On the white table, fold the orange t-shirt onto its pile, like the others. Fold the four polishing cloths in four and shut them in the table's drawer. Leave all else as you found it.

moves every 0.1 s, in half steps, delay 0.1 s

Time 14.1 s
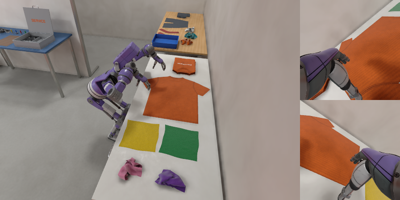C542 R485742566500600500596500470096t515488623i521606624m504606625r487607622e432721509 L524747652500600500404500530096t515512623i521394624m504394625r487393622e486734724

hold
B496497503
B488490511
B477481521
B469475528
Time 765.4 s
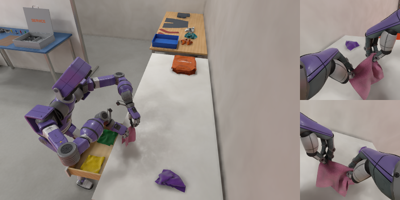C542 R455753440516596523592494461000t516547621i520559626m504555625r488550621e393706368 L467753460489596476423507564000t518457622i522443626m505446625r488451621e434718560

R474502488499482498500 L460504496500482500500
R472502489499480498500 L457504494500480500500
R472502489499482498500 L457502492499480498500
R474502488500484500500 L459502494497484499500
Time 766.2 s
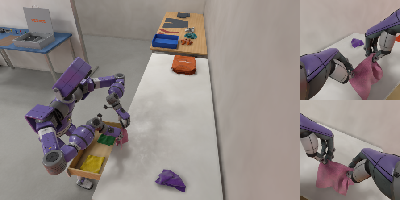C542 R445754436512596526598492484000t516547621i520559626m504555625r488550621e381708359 L451754458497596472411510544000t518457622i522443626m505446624r488451621e436720557

hold
R500500500
hold
hold
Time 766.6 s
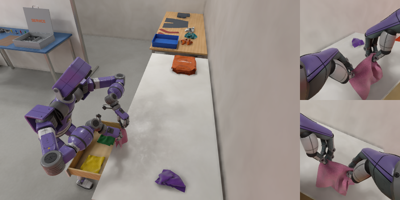C542 R444754436512596526598492484000t516547621i520559626m504555625r488550621e381708359 L451754458497596472410510543000t518457622i522443626m505446625r488451621e436720557

hold
hold
hold
B494498501
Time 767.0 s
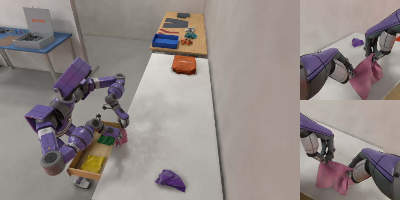C542 R444754436512596526598492484000t516547621i520559626m504555625r488550621e381708359 L451754458497596472410510543000t518457622i522443626m505446624r488451621e436720557

B483496503
B469492506
R492496501499500498500 B458489508
B449487510
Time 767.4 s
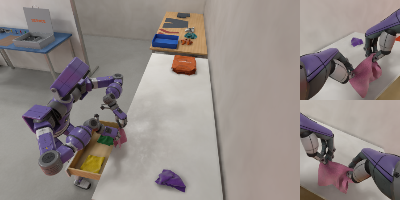C542 R436754438511596526599492486000t516547621i520559626m504555625r488550621e371708360 L442755459497596472410509542000t518457622i522443626m505446625r488451621e423720559

B443486510
B438484511
B438484512
B439484512
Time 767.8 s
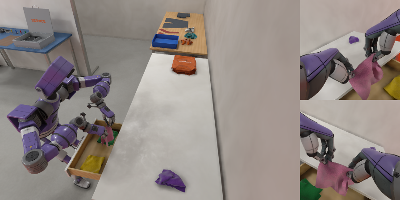C542 R411754441511596526599491489000t516547621i520559626m504555625r488550621e348708362 L417754463498596472408510539000t518457622i522443626m505446624r488451621e394720562

B444485511
B451487509
B460490507
B470493505
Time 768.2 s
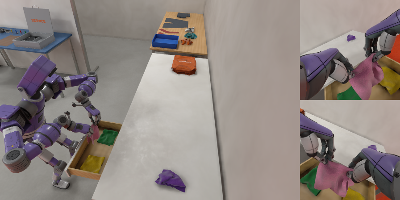C542 R388754444511596527599491492000t516547621i520559626m504555625r488550621e329708362 L393754466500596472407510536000t518457622i522443626m505446625r488451621e369720564

B482496504
hold
hold
hold
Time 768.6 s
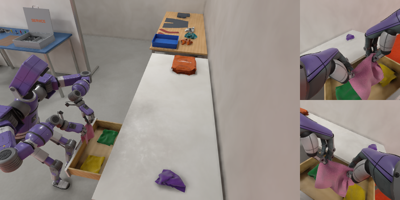C542 R382754445511596527599491493000t516547621i520559626m504555625r488550621e325708363 L386754467500596472407510535000t518457622i522443626m505446625r488451621e363720565

hold
hold
hold
hold
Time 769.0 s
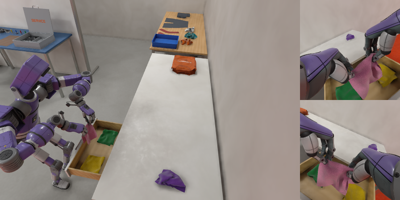C542 R382754445510596527599491493000t516547621i520559626m504555625r488550621e325708363 L387754467500596472407510535000t518457622i522443626m505446625r488451621e364720565

hold
hold
hold
hold
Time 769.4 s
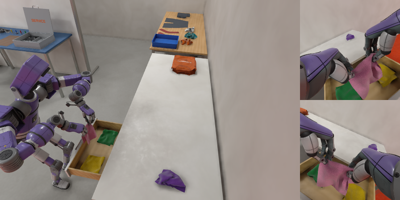C542 R382754445510596527599491493000t516547621i520559626m504555625r488550621e325708363 L387754467500596472407510535000t518457622i522443626m505446625r488451621e363720565

hold
hold
hold
hold
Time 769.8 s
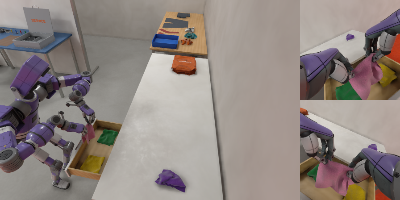C542 R382754445510596527599491493000t516547621i520559626m504555625r488550621e325708363 L387754467499596472407510535000t518457622i522443626m505446625r488451621e363720565

hold
hold
hold
hold
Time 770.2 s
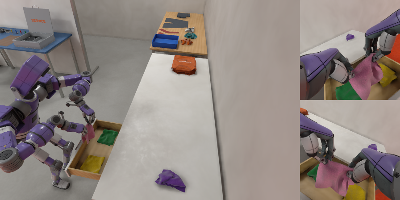C542 R382754445510596527599491493000t516547621i520559626m504555625r488550621e325708363 L387754467499596472407510535000t518457622i522443626m505446625r488451621e363720565

hold
hold
hold
hold
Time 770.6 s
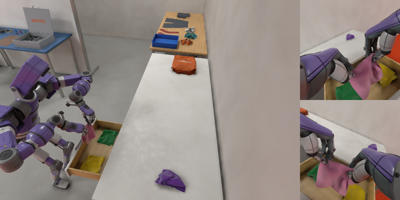C542 R382754445510596527599491493000t516547621i520559626m504555625r488550621e325708363 L387754467499596472407510535000t518457622i522443626m505446625r488451621e363720565

hold
hold
hold
hold
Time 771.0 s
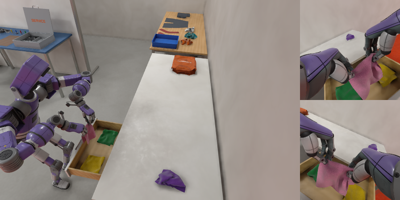C542 R382754445510596527599491493000t516547621i520559626m504555625r488550621e325708363 L387754467499596472407510535000t518457622i522443626m505446625r488451621e363720565

hold
R500508500501500502500 L500508500501500502500
R500516500501500504500 L500516500501500504500
R502526499501500508500 L502526499501500508500
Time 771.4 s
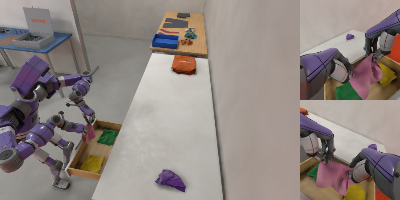C542 R382755445509596527599492493000t516547621i520559626m504555625r488550621e325708363 L386755467499596472407509535000t518457622i522443626m505446625r488451621e363721564

R502534499502500510500 L502532499502500510500
R502540499503500514500 L502540499503500514500
R502542499503498514500 L502544499503500514500
R504544499501500515500 L502544499503500514500
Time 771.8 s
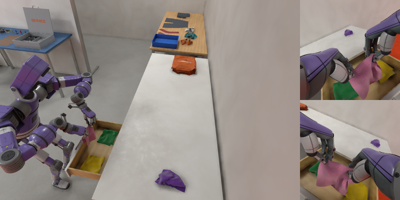C542 R382763445501596528600501493000t516547621i520559626m504555625r488550621e326712363 L387763467490596474406500535000t518456622i522443626m505446625r488451621e363724564

R504542500501500515500 L502542499503498514500
R504540500504500516500 L504540499502498516500
R504540499504500516500 L502540499502500516500e502506495
R504538499504500516500 L503538501503500514500
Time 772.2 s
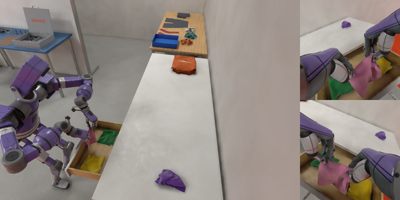C542 R383772445490595530599512493000t516547621i520559626m504555625r488550621e328715365 L387772466480595476407489535000t518456622i522443626m505446625r488451621e364727562

R504536499503500514500 L504536500503500514500
R504534499503500514500e510504509 L506534498504500516500
R506534498501500515500 L506532498504500516500
R508532499503500514500 L506532500503500514500
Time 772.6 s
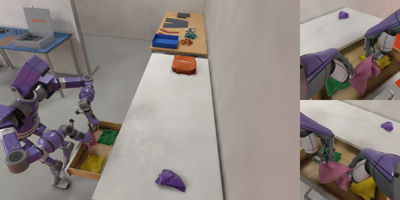C542 R383779445480593532597523493000t516547621i520559626m504555625r488550621e330717367 L387779466469593478409478534000t518456622i522443626m505446625r488451621e364729560

R506532500504500516500 L506534500503500514500
R506526500503500514500 L506528500503500514500
R504522499502500512500 L506522500502500512500
R504516499501500508500 L506516498501500508500
